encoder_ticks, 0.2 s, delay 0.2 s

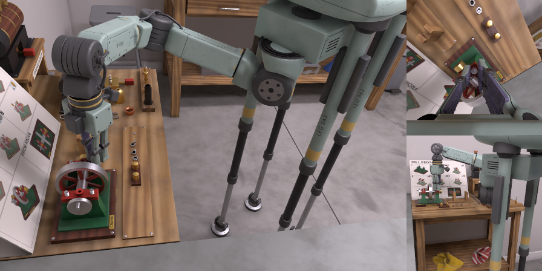R joints 61 102 -75 95 -77 103 -160, 726 -105 115, 0 0 -100, -29 96 0, 14. Torso joints 591. Base. Camera 955 425 666, -56 -51 -65, -73 68 9
2740,3204,1190,3129,1176,3220,229,14,591,0,0,2048

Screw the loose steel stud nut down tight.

2745,3227,1170,3131,1195,3196,556,10,591,0,0,2048
